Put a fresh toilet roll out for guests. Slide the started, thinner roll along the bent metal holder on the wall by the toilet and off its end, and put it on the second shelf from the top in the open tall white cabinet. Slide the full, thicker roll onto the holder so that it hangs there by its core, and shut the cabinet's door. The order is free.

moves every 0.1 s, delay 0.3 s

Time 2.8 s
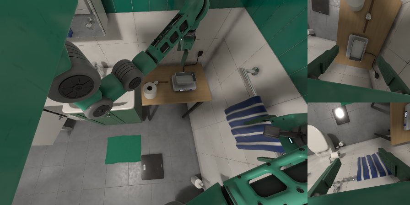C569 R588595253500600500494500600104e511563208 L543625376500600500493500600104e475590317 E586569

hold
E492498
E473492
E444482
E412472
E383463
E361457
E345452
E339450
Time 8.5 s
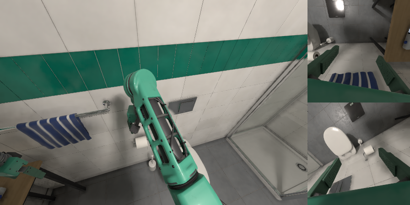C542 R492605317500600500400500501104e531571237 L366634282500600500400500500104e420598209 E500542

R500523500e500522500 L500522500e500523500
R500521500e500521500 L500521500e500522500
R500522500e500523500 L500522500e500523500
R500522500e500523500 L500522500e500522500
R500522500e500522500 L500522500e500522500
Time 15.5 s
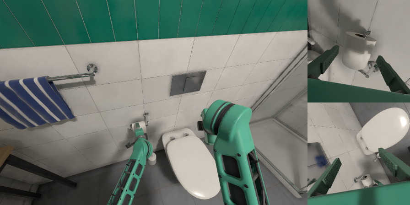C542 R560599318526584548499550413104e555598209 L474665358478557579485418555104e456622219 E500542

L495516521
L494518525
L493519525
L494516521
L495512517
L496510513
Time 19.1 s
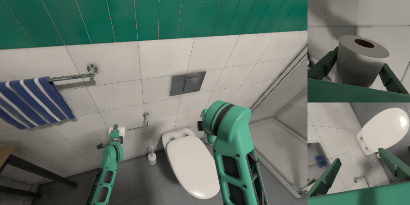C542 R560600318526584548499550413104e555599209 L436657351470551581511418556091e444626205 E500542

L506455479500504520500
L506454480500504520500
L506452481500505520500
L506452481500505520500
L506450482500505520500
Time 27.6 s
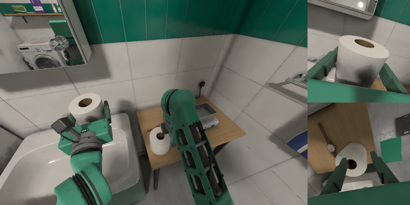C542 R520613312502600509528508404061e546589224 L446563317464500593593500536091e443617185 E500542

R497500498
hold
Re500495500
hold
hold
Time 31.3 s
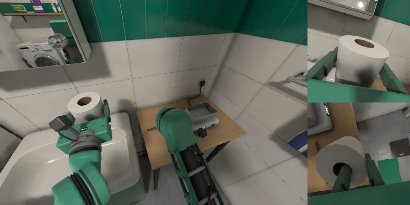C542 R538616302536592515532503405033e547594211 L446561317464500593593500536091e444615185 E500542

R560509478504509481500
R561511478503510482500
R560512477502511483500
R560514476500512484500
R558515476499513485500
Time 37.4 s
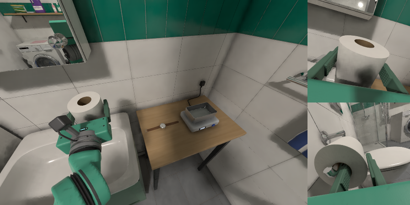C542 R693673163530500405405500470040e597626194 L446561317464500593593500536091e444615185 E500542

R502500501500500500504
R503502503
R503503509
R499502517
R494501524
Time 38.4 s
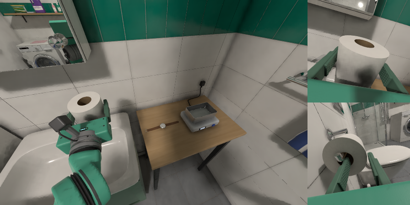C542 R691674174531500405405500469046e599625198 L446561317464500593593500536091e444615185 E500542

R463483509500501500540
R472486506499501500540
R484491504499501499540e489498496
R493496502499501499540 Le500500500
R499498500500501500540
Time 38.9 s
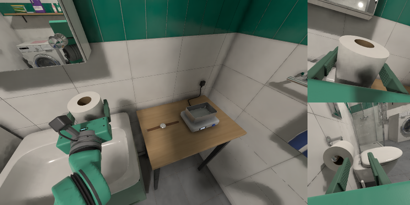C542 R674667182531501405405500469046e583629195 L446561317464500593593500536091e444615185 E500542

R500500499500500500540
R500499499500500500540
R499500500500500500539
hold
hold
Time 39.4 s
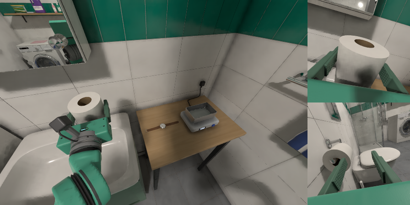C542 R671665183531500405405500469070e580629193 L446562317464500593593500536091e443616185 E500542

hold
hold
hold
E508496
E530485
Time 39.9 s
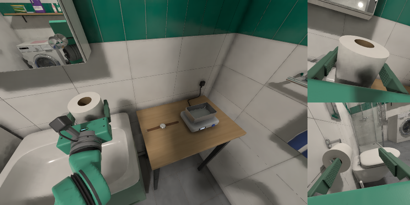C542 R671665183531500405405500469104e580629193 L446562317464500593593500536091e444616185 E500542

E563470
E596456
E621445
E629441
E622444
E597455
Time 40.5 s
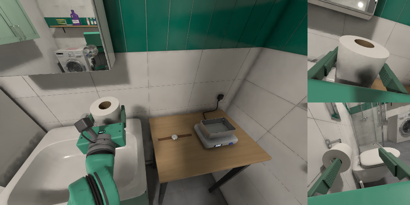C537 R657667147510500400400500490104e570631177 L466564326484500599599500516091e435618197 E512536

E562472
hold
hold
hold
hold
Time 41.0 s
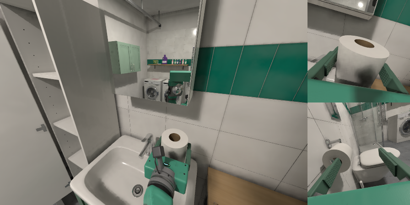C521 R587673073453500411411500547104e530637145 L525570328541500591591500459091e429624237 E546521

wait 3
B498502500
B495506500
B491510500
B487514500
R498501500 B482519500
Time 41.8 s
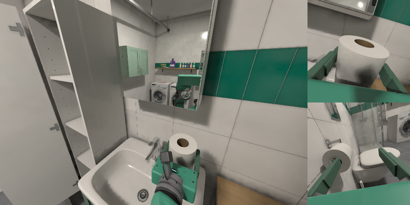C520 R580674069450500413413500550104e527637144 L529570326545500589589500455091e429624240 E548520

B479523500
B475527499
B472532499
B468535500
B465538500
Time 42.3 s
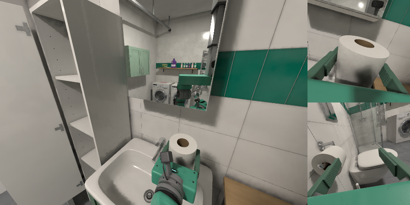C520 R580674069450500414414500550104e527637144 L529570326545500589589500455091e429624240 E548520

B462541500
B461544500
B458547500
B456549499
B454550499
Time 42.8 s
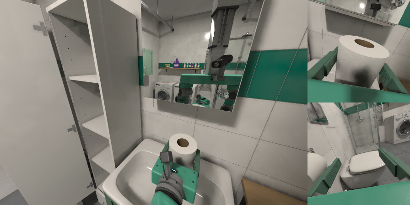C520 R580674069450500414414500550104e527637144 L529570326545500589589500455091e429624240 E548520

B452552500
B451554500
B451555500
B450555500
B450555500
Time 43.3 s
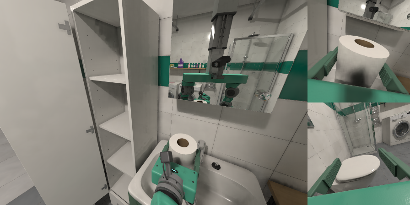C520 R580674069450500413413500550104e523637145 L529570326545500589589500455091e425624240 E548520

B449556499
B449556499
B451554500
B452553500
B453552500
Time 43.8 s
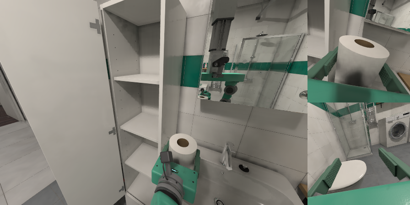C520 R580674069450500413413500550104e527637144 L529570326545500589589500455091e429624240 E548520

B455549499
B457548499
B460545500
B462542500
B464539500
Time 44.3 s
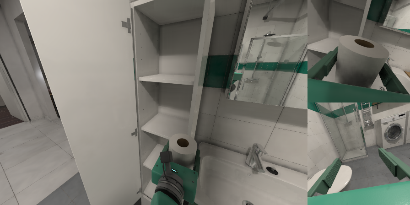C520 R580674069450500413413500550104e527637144 L529570326545500589589500455091e429624240 E548520

B468535500
B472531500
B475528500
B478524500
B482520500
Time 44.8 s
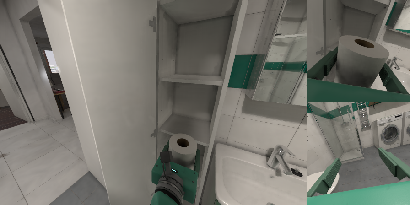C520 R580674069450500413413500550104e527637144 L529570326545500589589500455091e430624240 E548520

B485516499
B490511499
B494507500
hold
hold
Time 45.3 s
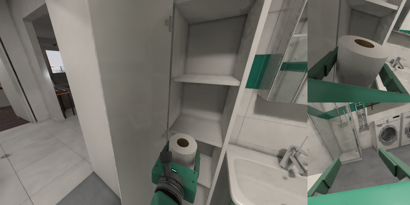C520 R580674069450500413413500550104e527637144 L529570326545500589589500455091e430624240 E548520

hold
hold
hold
L500500502
L505501508
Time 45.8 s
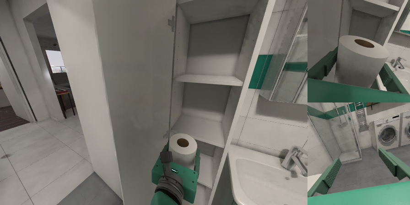C520 R580674069450500413413500550104e527637144 L529570326545500589589500455091e429624240 E548520

L511503517500499500500
L519506529
L524507538500499500500
L527509543500499500500
L528508544
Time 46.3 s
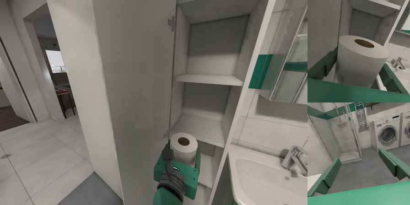C520 R580674069450500413413500550104e527637144 L531571330544501590590500456091e432624241 E548520

L529510545500499500500
L528508545501498500500
L529509546
L529508545500499500500
L528507545
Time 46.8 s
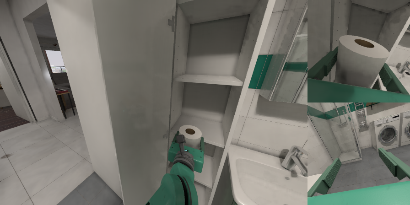C520 R580674069450500413413500550104e527637144 L544575350542501591591500458091e447621251 E548520

L527506546
L527506547
L527505547500500500500
L527505547
L527504546
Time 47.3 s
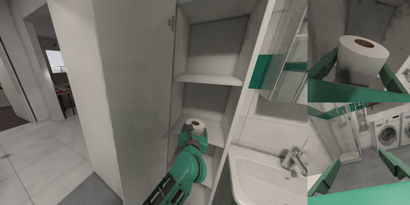C520 R580674069450500413413500550104e527637144 L559579373540501592592500460091e462614264 E548520

L525505544
L523505540
L516510528
L509514515
L504514505500500500500
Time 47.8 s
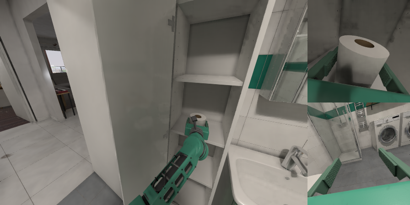C520 R580674069450500413413500550104e527637144 L572582396540500592592500460091e475601279 E548520

hold
hold
hold
L500500500
L500501500
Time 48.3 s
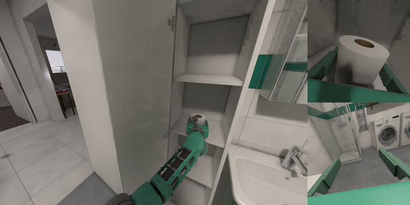C520 R580674069450500413413500550104e527637144 L577586404540500592592500460091e480595285 E548520

L500503500
L500505500
L500505500
L500505500
L500505500
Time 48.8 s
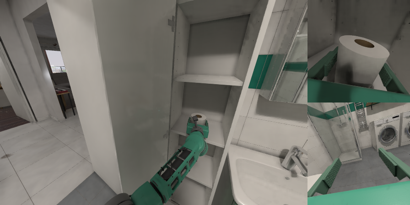C520 R580674069450500413413500550104e527637144 L577587404540500592592500460091e480595285 E548520

L500506500
L500500500
hold
hold
hold
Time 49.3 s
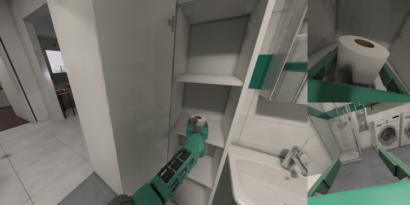C520 R580674069450500413413500550104e527637144 L577589404540500592592500460091e480597285 E548520

hold
hold
L500500500500500500513
hold
hold
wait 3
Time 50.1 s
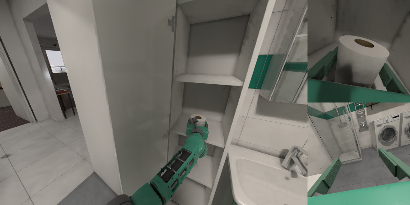C520 R580674069450500413413500550104e527637144 L577589404540500592592500460091e480596285 E548520

hold
L496499492
L490499482
L483499468
L477499458e475537471
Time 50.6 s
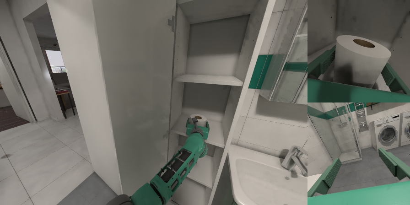C520 R580674069450500413413500550104e527637144 L576589404540500592592500460104e480596285 E548520

L473498452
L471498451500500500460
L467502455501498500460
L460508461502496501460
L455517469503495501500
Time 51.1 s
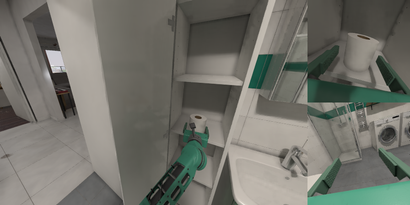C520 R580673069450500413413500550104e527637144 L566588386540501592592500460104e470610274 E548520

L451520474504494501500
L451524476504494501460
L451523474504494501460
L452524472503495501460
L453524470503496500460
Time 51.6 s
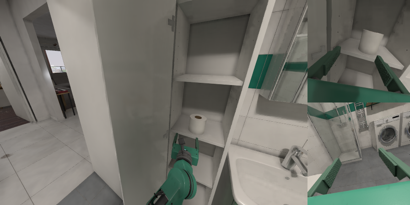C520 R580673069450500413413500550104e527637144 L545594368534498594594503466090e453625258 E548520

L454524470502497500460
L454524470502497499460
L454523470502497499460
L454524469502497499460
L453523469502497499500
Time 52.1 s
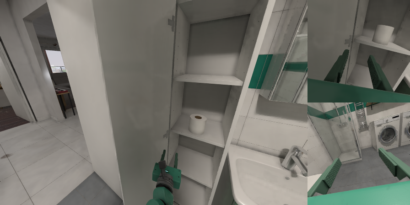C520 R580673069450500414414500550104e527637144 L522606354529494596596505472046e431635243 E548520

L452524470501496499500
L451524472501496499500
L451523474500496498500
L449524476500496498500
L447524479499495498500
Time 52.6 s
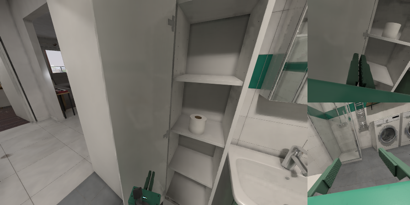C520 R580673069450500414414500550104e527637144 L499617339524492597597504476001e408636227 E548520

L445523484499494498500
L443523490498493498500
L442521500497491499500
L443519510496489499500
L452514522496490500500
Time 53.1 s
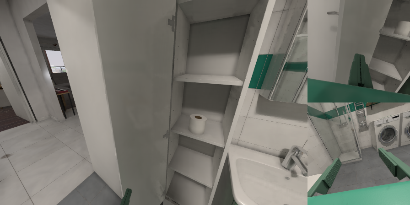C520 R580673069450500414414500550104e527637144 L473628328516493598599501484000e388627212 E548520

L462510532496491500500
L478505537498494500500
L491502538
L498500533
L500499527
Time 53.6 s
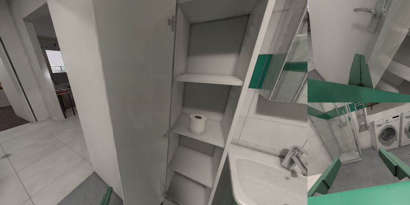C520 R580673069450500413413500550104e527637144 L449636338501499600600500499000e395624196 E548520

L501500517
L501501507
hold
hold
hold
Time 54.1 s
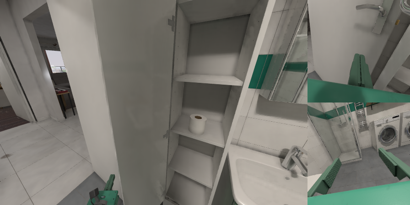C520 R580674069450500413413500550104e527637144 L448636351500499600600500500000e407631202 E548520

hold
hold
L501500499
hold
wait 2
L510500499499500500500
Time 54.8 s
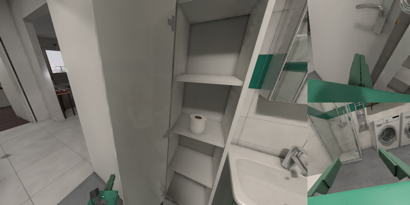C520 R580673069450500413413500550104e527637144 L448636351500499600600500500000e408631202 E548520

Re500499500 L521500497e491508511
L530500493500501500500
L536500490500502500500
L540500482499503500500
L549500476500505500500
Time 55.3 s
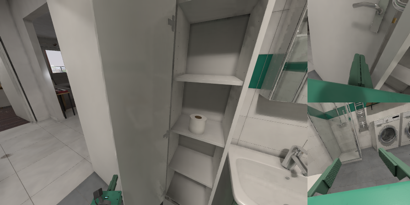C520 R580673069450500413413500550104e527637144 L454636350500500600600500500000e406632204 E548520

L553500475500505500500
L556500478500505500500
L557500482500505500500
L559499485500505500500
L561499489500505500500
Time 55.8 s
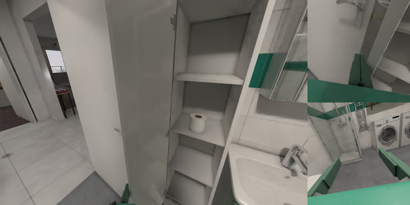C521 R580673069450500413413500550104e527636145 L474636337507500600600500493000e397633214 E548520

L561499493500504500500
L561499496500504500500
L562499499500505500500
L561499503500505500500
L561499506500505500500
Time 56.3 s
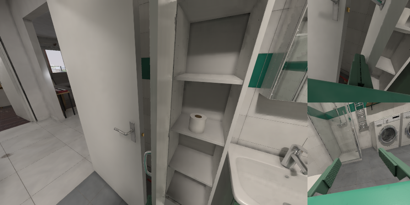C521 R580672069450500413413500550104e527636145 L502636326516500599599500484000e402638229 E548520

L561498508500506500500
L560500505500507500500
L558501507499506500500
L558501512499506500500
L557499517500507500500
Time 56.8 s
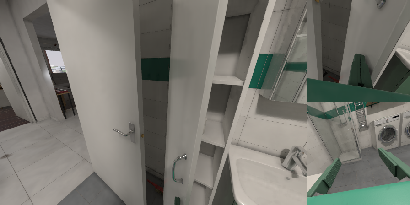C520 R580673070450501413413500550104e527636144 L532635325524500597597500476000e423643237 E548520

L553500520500506500500
L547500521500506500500
L543501522499506500500
L538501522499505500500
L533500522500504500500
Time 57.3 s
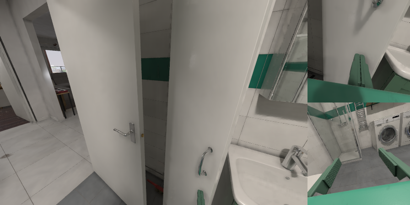C520 R580673069450501413413500550104e527636144 L559636332533500594594500467000e445641244 E548520

L528500521500504501500
L524501520500504501500
L520501519499503500500
L518501518500503500500
L516500516500503500500
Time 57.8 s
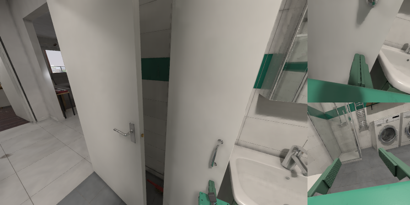C520 R580673069450500413413500550104e527636144 L575636341540500592592500460000e461635251 E548520

L514500515
L513500514499502500500
L512500514500502500500
L511500513500502500500
L510500513500502500500
